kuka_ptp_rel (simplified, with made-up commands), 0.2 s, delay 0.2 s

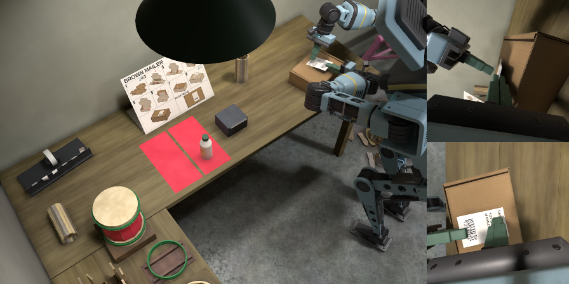R joints 106 21 -61 82 80 -90 -35, 596 -50 107, -1 36 -93, 100 0 -1, 0. L joints 111 2 -113 111 -8 -107 19, 517 -56 95, 99 -7 -16, -15 1 -99, 0. Torso joints 258. Base. Camera -76 1363 1531, 40 -44 -81, -76 -65 -3

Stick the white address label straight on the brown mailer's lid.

R: PTP_REL {A1 -0.34, A2 -0.05, A3 -0.12, A4 -0.17, A5 -0.25, A6 0.33, A7 -0.22}
L: PTP_REL {A1 -0.03, A2 0.01, A3 -0.02, A4 -0.05, A5 -0.02, A6 0.05, A7 0.01}
